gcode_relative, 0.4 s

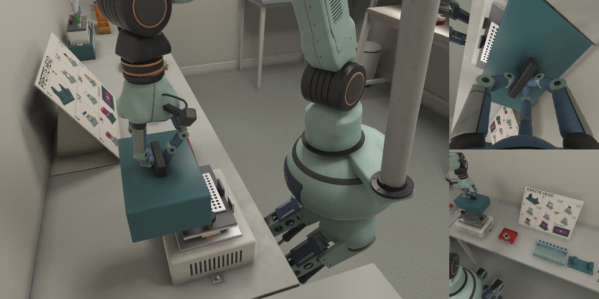R 392 244 239, 1 0 -100, 99 17 1, 9, tips 0 -17 145, 5 9 142, -5 9 141. Base. Camera 343 715 587, -12 -80 -59, -99 15 0

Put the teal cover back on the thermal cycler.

G91 G1 X-57.2 Y-25.7 Z-13.3 A0.0 B0.0 C0.0 S32.2
